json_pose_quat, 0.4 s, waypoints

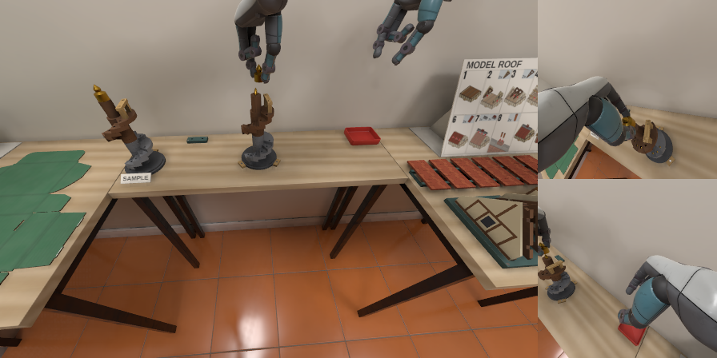R 788 -343 306, -10 27 -96, 94 34 0, 22, tips 21 28 153, 23 88 155, 9 54 93. L 759 -13 277, 3 2 -100, -74 -67 -4, 9, tips 22 -37 153, 23 -79 154, 9 -55 79. Base. Camera 255 -5 432, 68 -4 -73, -6 -100 0
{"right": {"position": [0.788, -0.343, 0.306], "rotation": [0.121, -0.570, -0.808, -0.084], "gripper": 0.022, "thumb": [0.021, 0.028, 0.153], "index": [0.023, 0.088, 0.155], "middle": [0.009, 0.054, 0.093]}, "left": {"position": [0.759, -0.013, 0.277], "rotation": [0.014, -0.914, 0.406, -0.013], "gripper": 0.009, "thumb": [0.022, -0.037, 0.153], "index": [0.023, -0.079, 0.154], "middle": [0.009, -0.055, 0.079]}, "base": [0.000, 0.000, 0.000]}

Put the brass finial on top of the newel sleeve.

{"right": {"thumb": [0.021, 0.029, 0.153], "index": [0.022, 0.088, 0.154]}, "left": {"position": [0.760, -0.003, 0.271], "rotation": [0.019, -0.922, 0.387, -0.008], "gripper": 0.000, "thumb": [0.023, -0.046, 0.151], "index": [0.024, -0.071, 0.152]}}
